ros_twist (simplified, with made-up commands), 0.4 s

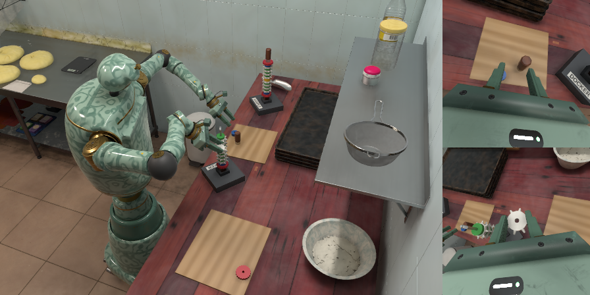R 474 -64 1115, 71 15 -68, 15 -99 -5, 37. L 490 355 924, 67 -22 -71, -31 -95 1, 47. Base. Camera 614 -1205 2120, -9 75 -66, 100 8 -4

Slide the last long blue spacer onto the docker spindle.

right_twist: {linear: {x: -0.032, y: 0.210, z: 0.064}, angular: {x: 0.02, y: -0.02, z: 0.10}}
right_gripper: {position: 0.034}
left_twist: {linear: {x: 0.029, y: 0.063, z: -0.135}, angular: {x: 0.00, y: 0.02, z: 0.24}}
left_gripper: {position: 0.047}
cmd_vel: {linear: {x: 0.000, y: 0.000}, angular: {z: 0.000}}
